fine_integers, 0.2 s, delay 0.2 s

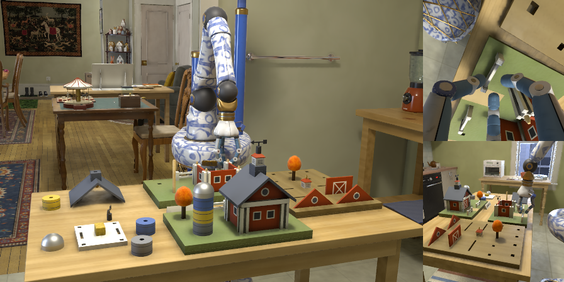R 363 100 64, 7 0 -100, 94 33 7, 26, tips 0 -22 147, 18 10 147, -18 11 147. Base. Camera 2021 96 488, -98 -3 -21, -3 100 2
36286,10027,6386,17847,25126,670,2600,0,-2151,14713,1798,1044,14656,-1770,1072,14700,0,0,0

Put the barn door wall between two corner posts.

36287,10064,7708,17851,25130,654,2633,0,-2146,14716,1792,1030,14659,-1761,1088,14762,1,1,0
